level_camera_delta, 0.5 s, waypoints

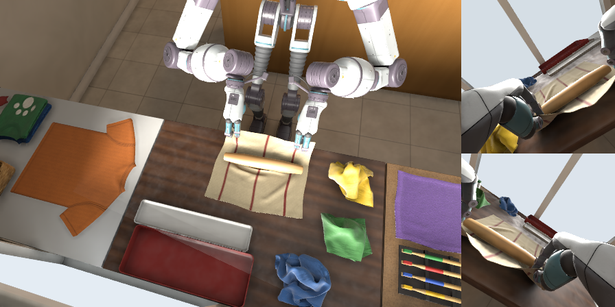R -43 950 571, -6 98 -21, -24 -21 -95, 0, tips 21 54 151, 32 69 154, 6 66 153. L 195 948 508, -5 97 -22, 25 23 94, 0, tips 22 -55 150, 31 -72 154, 6 -67 152. Base. Camera 1812, -6 89 45, 100 7 0

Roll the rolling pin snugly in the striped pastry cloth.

R490481467517500496500t504522490i498482492m500495498 L493482465516499496500t503483492i498518493m500504498 B501501500
